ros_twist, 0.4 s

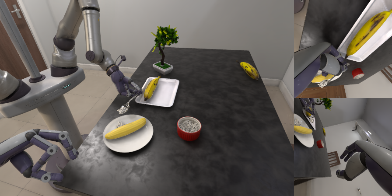R 750 -236 184, 74 35 -58, 3 84 54, 41, tips 16 23 136, 25 80 138, 5 80 138, -11 31 88. L 597 199 77, 100 -2 -5, 5 4 100, 0, tips 16 -44 137, 23 -56 138, 5 -57 137, -11 -28 70. Camera 1052 -283 523, -52 61 -59, 79 61 -6

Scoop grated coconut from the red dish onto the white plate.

right_twist: {linear: {x: 0.000, y: 0.000, z: 0.000}, angular: {x: 0.00, y: 0.00, z: 0.00}}
right_gripper: {position: 0.040}
right_thumb: {thumb_x: 0.000, thumb_y: 0.000, thumb_z: 0.000}
right_index: {index_x: 0.000, index_y: 0.000, index_z: 0.000}
right_middle: {middle_x: 0.000, middle_y: 0.000, middle_z: 0.000}
right_ring: {ring_x: 0.000, ring_y: 0.000, ring_z: 0.000}
left_twist: {linear: {x: 0.001, y: -0.009, z: 0.029}, angular: {x: 0.71, y: 0.12, z: -0.01}}
left_gripper: {position: 0.000}
left_thumb: {thumb_x: 0.000, thumb_y: 0.000, thumb_z: 0.000}
left_index: {index_x: 0.000, index_y: 0.000, index_z: 0.000}
left_middle: {middle_x: 0.000, middle_y: 0.000, middle_z: 0.000}
left_ring: {ring_x: 0.000, ring_y: 0.000, ring_z: 0.000}
